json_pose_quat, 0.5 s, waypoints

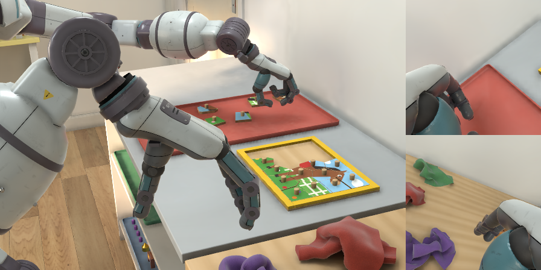R 682 -397 263, 0 0 -100, 100 0 0, 119, tips 21 -14 152, 30 130 154, 6 130 155. L 796 534 52, 3 0 -100, -96 -29 -3, 10, tips 24 -37 133, 26 -79 135, 9 -54 93. Base. Camera 787 -1026 654, -13 90 -41, 99 12 -4
{"right": {"position": [0.682, -0.397, 0.263], "rotation": [0.000, -0.707, -0.707, 0.000], "gripper": 0.119, "thumb": [0.021, -0.014, 0.152], "index": [0.030, 0.130, 0.154], "middle": [0.006, 0.130, 0.155]}, "left": {"position": [0.796, 0.534, 0.052], "rotation": [0.010, -0.803, 0.596, -0.013], "gripper": 0.010, "thumb": [0.024, -0.037, 0.133], "index": [0.026, -0.079, 0.135], "middle": [0.009, -0.054, 0.093]}, "base": [0.000, 0.000, 0.000]}

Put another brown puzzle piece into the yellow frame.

{"right": {"position": [0.681, -0.397, 0.263]}, "left": {"position": [0.804, 0.626, 0.051], "rotation": [0.012, -0.944, 0.329, -0.005], "index": [0.027, -0.080, 0.135], "middle": [0.009, -0.055, 0.093]}}
